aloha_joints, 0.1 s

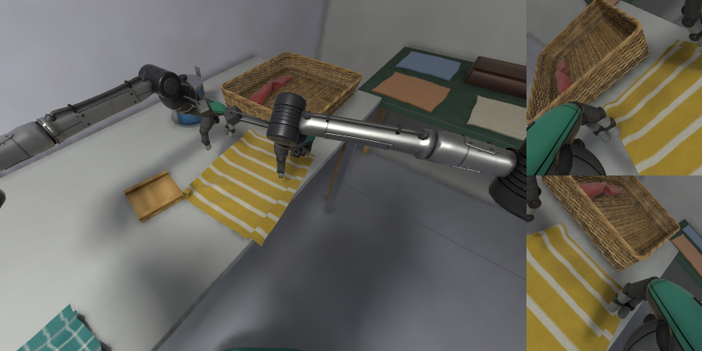R joints 81 29 -86 101 40 -90 91, 537 -55 91, 0 0 -100, 94 -33 0, 59, tips 15 10 125, 24 84 126, 6 84 125, -10 40 66, -22 39 59. L joints 78 37 -75 75 77 -54 -3, 632 123 88, 0 1 -100, -77 63 1, 60, tips 15 -9 125, 24 -84 125, 6 -84 125, -10 -40 66, -21 -39 59. Torso joints 263. Base. Head 0 42. Camera 128 0 495, 67 0 -74, 0 -100 0
[1.361, 0.638, -1.312, 1.313, 1.337, -0.934, -0.056, 0.62, 0.015, -0.009, 0.125, 0.024, -0.084, 0.125, 0.006, -0.084, 0.125, -0.010, -0.040, 0.066, -0.021, -0.039, 0.059, 1.422, 0.509, -1.503, 1.762, 0.698, -1.563, 1.591, 0.62, 0.015, 0.010, 0.125, 0.024, 0.084, 0.126, 0.006, 0.084, 0.125, -0.010, 0.040, 0.066, -0.022, 0.039, 0.059, 0.263, 0.000, 0.000, 0.000, 0.000, 0.733]

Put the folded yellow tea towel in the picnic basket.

[1.319, 0.608, -1.308, 1.255, 1.363, -0.897, -0.157, 0.62, 0.015, -0.010, 0.125, 0.024, -0.083, 0.125, 0.006, -0.083, 0.125, -0.010, -0.040, 0.066, -0.021, -0.039, 0.059, 1.376, 0.465, -1.525, 1.732, 0.650, -1.577, 1.661, 0.62, 0.015, 0.010, 0.125, 0.024, 0.084, 0.126, 0.006, 0.084, 0.126, -0.010, 0.041, 0.066, -0.021, 0.040, 0.059, 0.263, 0.000, 0.000, 0.000, 0.001, 0.735]
